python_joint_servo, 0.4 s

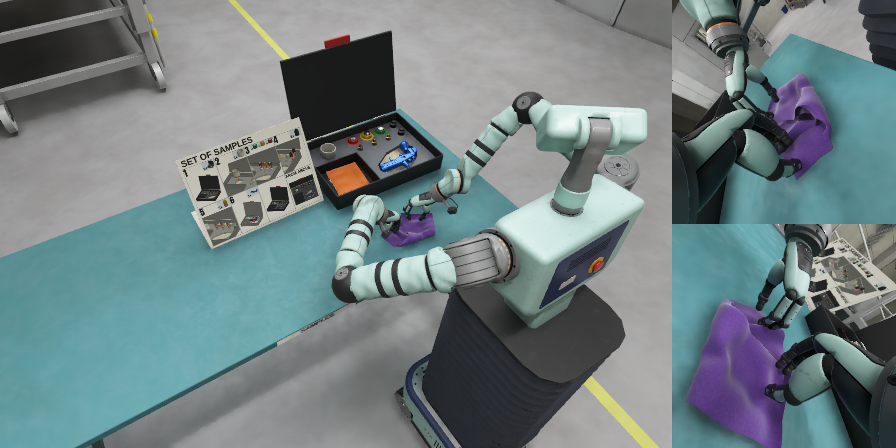R joints 100 28 -122 101 27 -32 111, 447 28 20, 3 4 -100, 66 75 5, 25, tips 13 21 105, 18 58 106, 3 58 105. L joints 40 50 -47 100 100 -68 -20, 439 136 17, 0 -1 -100, -17 98 -1, 20, tips 13 -23 104, 18 -56 105, 3 -56 105. Torso joints 286. Base. Camera -321 802 1180, 57 -34 -75, -52 -85 0
right.servo_j([1.749, 0.487, -2.121, 1.770, 0.478, -0.554, 1.931])
right.gripper.move(0.025)
right.move_thumb(0.013, 0.021, 0.105)
right.move_index(0.018, 0.058, 0.106)
right.move_middle(0.003, 0.058, 0.105)
left.servo_j([0.700, 0.864, -0.815, 1.752, 1.745, -1.182, -0.349])
left.gripper.move(0.020)
left.move_thumb(0.013, -0.023, 0.104)
left.move_index(0.018, -0.056, 0.105)
left.move_middle(0.003, -0.056, 0.105)
torso.move(0.286)
base.move(0.000, 0.000, 0.000)

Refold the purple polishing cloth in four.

right.servo_j([1.740, 0.485, -2.120, 1.764, 0.474, -0.554, 1.930])
right.move_thumb(0.013, 0.020, 0.105)
right.move_index(0.018, 0.059, 0.105)
left.servo_j([0.698, 0.861, -0.815, 1.746, 1.743, -1.180, -0.355])
